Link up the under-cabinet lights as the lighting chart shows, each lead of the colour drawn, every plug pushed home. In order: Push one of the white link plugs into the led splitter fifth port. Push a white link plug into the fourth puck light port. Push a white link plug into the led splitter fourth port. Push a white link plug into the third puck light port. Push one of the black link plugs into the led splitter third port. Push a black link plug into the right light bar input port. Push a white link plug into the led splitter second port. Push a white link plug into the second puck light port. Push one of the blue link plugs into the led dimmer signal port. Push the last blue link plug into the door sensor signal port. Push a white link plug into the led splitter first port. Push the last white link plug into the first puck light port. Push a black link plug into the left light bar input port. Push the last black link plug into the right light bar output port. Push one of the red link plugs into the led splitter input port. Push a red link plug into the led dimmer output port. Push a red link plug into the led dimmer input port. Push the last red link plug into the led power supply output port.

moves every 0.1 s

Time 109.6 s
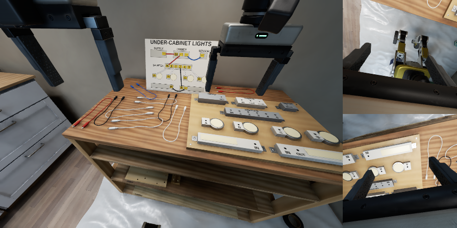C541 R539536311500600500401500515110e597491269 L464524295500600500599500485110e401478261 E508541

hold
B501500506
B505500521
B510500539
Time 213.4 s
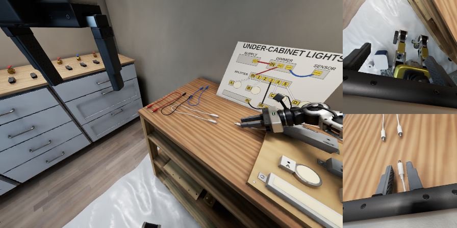C541 R581595342427557536545500590026e622551250 L464524295500600500599500485110e401478261 E508541

R499507500
R500504500
hold
R500500500
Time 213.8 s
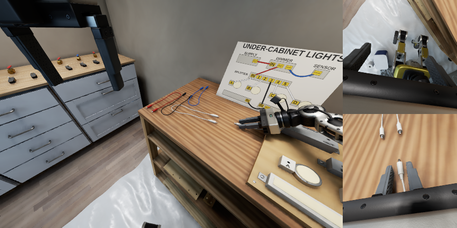C541 R581597342427557536545500590026e622552251 L464524295500600500599500485110e401478261 E508541

R501500500500500500474
hold
R500500500
hold
hold
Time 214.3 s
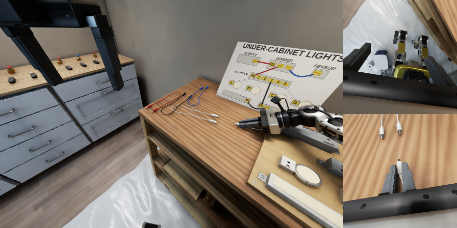C541 R581597342427557536545500590011e622552251 L464524295500600500599500485110e401478261 E508541

hold
R501495499
R502490499499502499500
R505485497498507497500
R508483494497513495500
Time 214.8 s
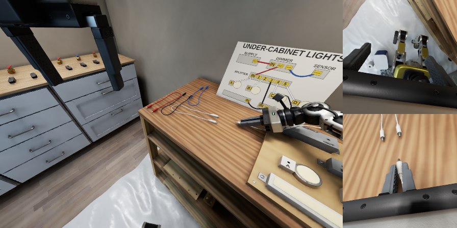C541 R582594341429559539549501587011e624549248 L464524295500600500599500485110e401478261 E508541

R512481490495521492500
R515483487492527491500
R516486484491529491500
R516489482490530492500
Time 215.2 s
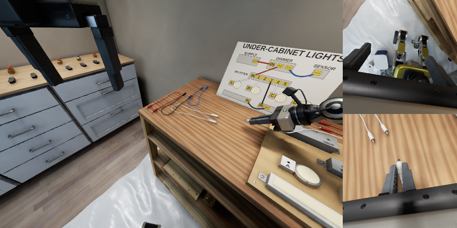C541 R588586336455571553576500565011e629540237 L464524295500600500599500485110e401478261 E508541

R516491479488532493500
R518492477486533494500
R519492476486534496500
R519492475486535497500
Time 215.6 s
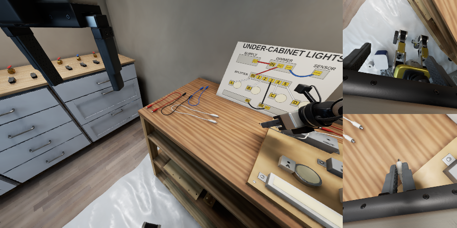C541 R595583326487584553597501522011e630535231 L464524295500600500599500485110e401478261 E508541

R518493473485535499500
R516494472484534501500
R515494472484534503500
R514495471485534505500
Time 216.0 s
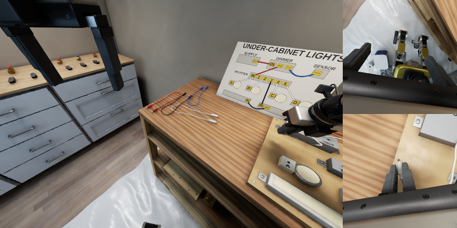C541 R602580314509594534596501472011e630534232 L464524295500600500599500485110e401478261 E508541

R513495471486534506500
R512495470486534508500e501495498
R511495471487534510500e502495493
R511495471489534511500
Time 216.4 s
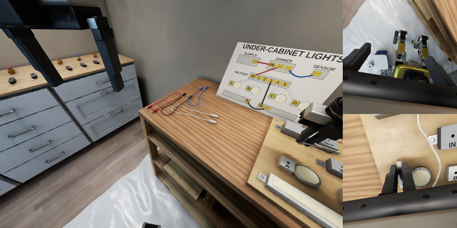C541 R607578302509599510571501429011e630533230 L464525295500600500599500485110e401478261 E508541

R510496472491534512500
R509495473493533513500
R509495474494533514500
R509495474496533514500
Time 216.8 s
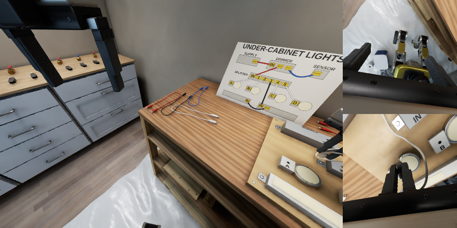C541 R612576290492600499528501404011e631532221 L464525295500600500599500485110e401478261 E508541

R509496475498533515500
R509496476500533515500
R509496478501534515500e493499458
R510497478503533514500e489501456
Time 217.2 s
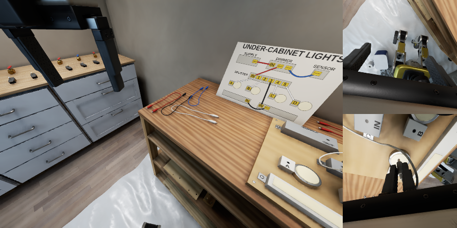C541 R615574280471595507478501403011e629530204 L464524295500600500599500485110e401478261 E508541

R510499479505533513500e484501451
R511502480507533513500e480500452
R510506483508530511500e478501456
R510510486508527509500e478503462
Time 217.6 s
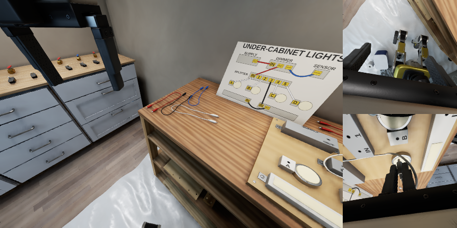C541 R620574271463587533435501424011e621530184 L464524295500600500599500485110e401478261 E508541

R507515490506520506500
R505518493504513504500
R502516497
R501512499500502500500
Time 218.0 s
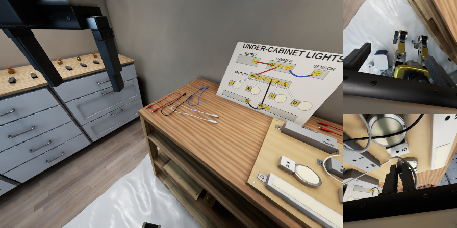C541 R622581268465582546420500440011e615532176 L464524295500600500599500485110e401478261 E508541

R500507500
hold
hold
R501501500
